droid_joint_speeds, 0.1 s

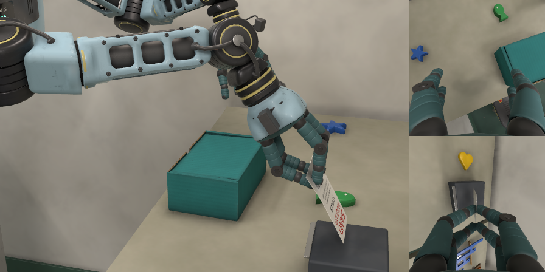R joints 74 28 -71 63 53 -63 35, 720 -204 965, 58 1 -82, 82 1 58, 0, tips 19 -6 131, 19 5 131, -19 4 131, -19 -7 131. L joints 30 50 -26 111 55 -85 100, 526 258 941, 39 -17 -91, -40 -92 0, 112, tips 19 66 131, 19 -66 131, -19 -66 131, -19 66 131. Torso joints 712. Base. Camera 787 -1004 1346, -26 89 -38, 96 27 -1

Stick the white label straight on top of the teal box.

[-0.02, 0.11, -0.26, 0.93, -0.37, -0.30, 0.93, 1.00, 0.000, 0.000, 0.000, 0.000, 0.000, 0.000, 0.000, 0.000, 0.000, 0.000, 0.000, 0.000, 0.02, 0.00, 0.01, 0.01, 0.01, -0.02, 0.00, 0.00, 0.000, 0.000, 0.000, 0.000, 0.000, 0.000, 0.000, 0.000, 0.000, 0.000, 0.000, 0.000, -0.010, 0.000, 0.000, 0.00]
